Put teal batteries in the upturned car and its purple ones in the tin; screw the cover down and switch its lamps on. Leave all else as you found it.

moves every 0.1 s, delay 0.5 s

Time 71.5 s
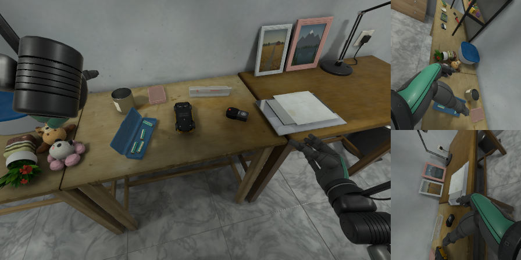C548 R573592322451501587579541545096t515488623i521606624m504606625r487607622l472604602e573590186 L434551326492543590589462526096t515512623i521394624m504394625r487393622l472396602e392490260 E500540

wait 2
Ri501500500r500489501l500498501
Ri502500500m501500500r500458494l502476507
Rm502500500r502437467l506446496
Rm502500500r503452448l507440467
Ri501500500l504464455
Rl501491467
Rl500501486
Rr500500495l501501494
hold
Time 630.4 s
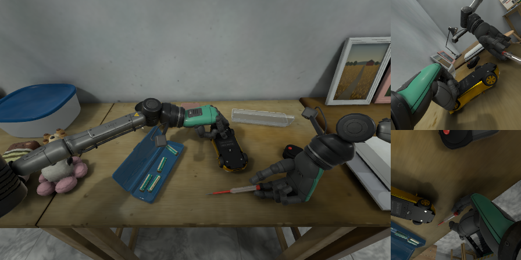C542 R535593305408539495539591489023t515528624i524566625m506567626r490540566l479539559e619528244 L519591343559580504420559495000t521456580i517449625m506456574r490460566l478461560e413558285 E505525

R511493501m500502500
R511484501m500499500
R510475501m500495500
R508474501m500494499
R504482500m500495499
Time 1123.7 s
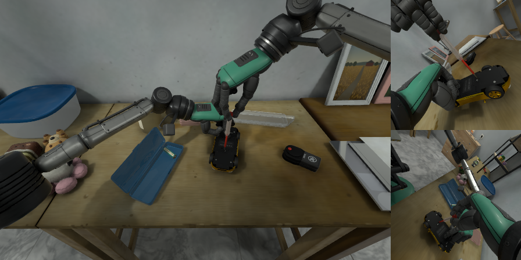C542 R519558331497600501403497477003t515538625i524555625m507556625r490543556l478542551e593529274 L522591345547588501412547499000t521456580i517450625m506456574r490460566l478462560e420560287 E505525

R501500502500499500500
R501500504500497500500t502512496i499494498
R500500504499496500500
R500500504499497500500
hold
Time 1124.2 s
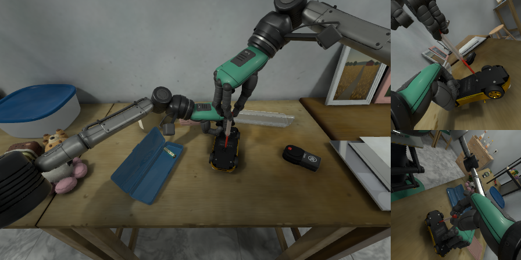C542 R519558330498600500408498460003t515538625i524555625m507556625r490543556l478542551e587528277 L522591344547588501412547499000t521456580i517449625m506456574r490460566l478462560e420560287 E505525

hold
R501500500
Li500497500
hold
hold
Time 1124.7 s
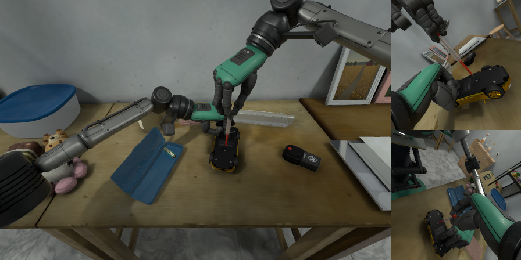C542 R519558332498600499410497456003t515538625i524555625m507557625r490543556l478542551e584528279 L522591344547588501412547499000t521456580i517449625m506456574r490460566l478462560e420560287 E505525

hold
R500500500 Li499497500
R500501500
hold
R500501500
R500501500
R500502500
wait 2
R496502499501500496500
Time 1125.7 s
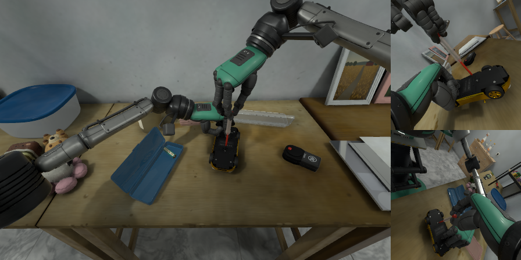C542 R519558332498600499410497456003t515538625i524555625m507557625r490543556l478542551e584528279 L522591344547588501412547499000t521456580i517450625m506456574r490460566l478462560e420560287 E505525

R492502499501500493500
R492501499501503495500
R496502500500505498500
R500502500500505500500
R502502500500502501500t502511496m499494497
R509502501499501506500
R516502502499499511500
R515502502499494510500
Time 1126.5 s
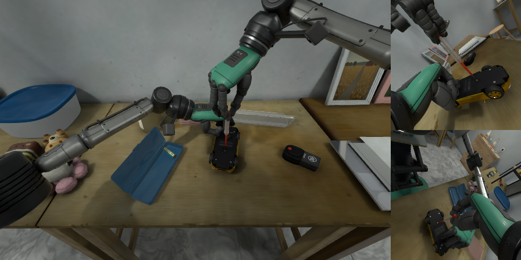C542 R517559332503600500410503457002t515539625i524555625m507557625r490543556l478542551e583527280 L522591345547588501412547499000t521456580i517450625m506456574r490460566l478462560e420560287 E505525

R507502501500488505500
R499501501500490501500
R496501501500495499500
R491501499501499493500e490490505
R485501498501501488500
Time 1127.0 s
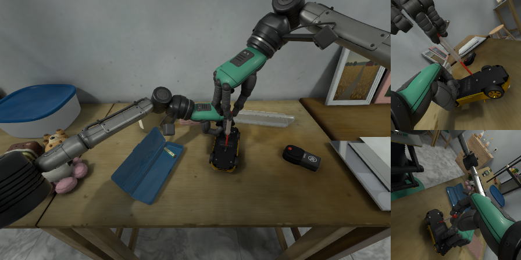C542 R520559332496600500408496461002t515538624i524555625m506556625r490543556l478542551e587529278 L522591345547588501412547499000t521456580i517450625m506456574r490460566l478462560e420560287 E505525

R486501499501504490500
R494501500500506496500
R504501501500504502500
R510501501500502506500
R508501501
